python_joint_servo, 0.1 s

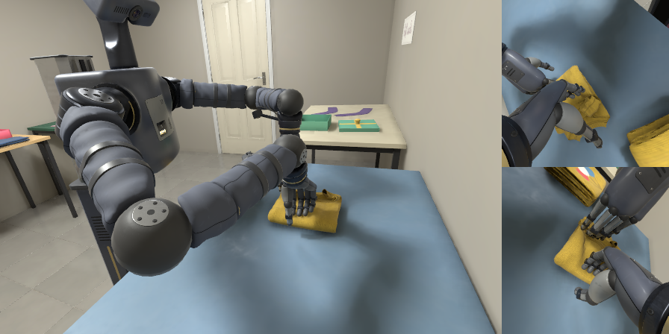R joints 59 49 -68 108 78 -66 -16, 477 -144 44, -5 -13 -99, 35 93 -14, 41, tips 15 19 124, 21 74 125, 4 75 125, -13 75 121, -28 77 109. L joints 80 17 -83 92 86 -87 -37, 478 16 96, 16 44 -88, 31 83 47, 96, tips 15 12 123, 21 -106 124, 4 -106 125, -13 -106 122, -28 -103 103. Torso joints 630. Base. Camera 422 -720 432, -7 92 -38, 100 4 -8
right.servo_j([1.028, 0.855, -1.187, 1.893, 1.361, -1.154, -0.275])
right.gripper.move(0.041)
right.move_thumb(0.015, 0.019, 0.124)
right.move_index(0.021, 0.074, 0.125)
right.move_middle(0.004, 0.075, 0.125)
right.move_ring(-0.013, 0.075, 0.121)
right.move_little(-0.028, 0.077, 0.109)
left.servo_j([1.400, 0.300, -1.453, 1.603, 1.505, -1.517, -0.643])
left.gripper.move(0.096)
left.move_thumb(0.015, 0.012, 0.123)
left.move_index(0.021, -0.106, 0.124)
left.move_middle(0.004, -0.106, 0.125)
left.move_ring(-0.013, -0.106, 0.122)
left.move_little(-0.028, -0.103, 0.103)
torso.move(0.630)
base.move(0.000, 0.000, 0.000)

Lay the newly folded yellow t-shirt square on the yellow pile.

right.servo_j([1.021, 0.854, -1.190, 1.888, 1.355, -1.147, -0.279])
right.move_thumb(0.015, 0.018, 0.124)
right.move_middle(0.004, 0.074, 0.125)
right.move_little(-0.029, 0.076, 0.109)
left.move_thumb(0.015, 0.013, 0.124)
left.move_ring(-0.013, -0.107, 0.122)
left.move_little(-0.028, -0.104, 0.102)
